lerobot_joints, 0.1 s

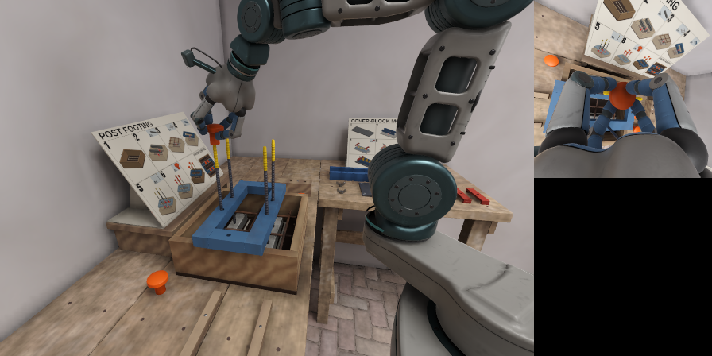R joints 39 -47 -16 114 21 40 92, 608 -140 372, 65 -18 -74, -25 -97 2, 40, tips 0 -28 156, 20 0 154, 0 31 157, -24 0 155. Torso joints 596. Base. Camera 235 330 470, 41 -83 -37, -90 -43 -3
{"j1.pos": 38.5, "j2.pos": -47.2, "j3.pos": -15.6, "j4.pos": 113.6, "j5.pos": 21.4, "j6.pos": 40.5, "j7.pos": 92.4, "grip.pos": 25, "thumb_x.pos": 0.0, "thumb_y.pos": -27.7, "thumb_z.pos": 156.3, "index_x.pos": 20.2, "index_y.pos": 0.0, "index_z.pos": 154.0, "middle_x.pos": 0.0, "middle_y.pos": 31.2, "middle_z.pos": 157.3, "ring_x.pos": -23.8, "ring_y.pos": 0.0, "ring_z.pos": 155.1, "t1.pos": 595.5, "forward.pos": 0.0, "left.pos": 0.0, "turn_left.pos": 0.0}

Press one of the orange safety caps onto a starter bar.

{"j1.pos": 38.5, "j2.pos": -47.4, "j3.pos": -15.0, "j4.pos": 115.8, "j5.pos": 20.8, "j6.pos": 37.6, "j7.pos": 93.8, "grip.pos": 16, "thumb_x.pos": 0.0, "thumb_y.pos": -1.8, "thumb_z.pos": 142.7, "index_x.pos": -5.8, "index_y.pos": 1.0, "index_z.pos": 138.0, "middle_x.pos": 0.0, "middle_y.pos": -9.8, "middle_z.pos": 131.3, "ring_x.pos": 2.2, "ring_y.pos": 1.0, "ring_z.pos": 140.1, "t1.pos": 595.6, "forward.pos": 0.0, "left.pos": 0.0, "turn_left.pos": 0.0}
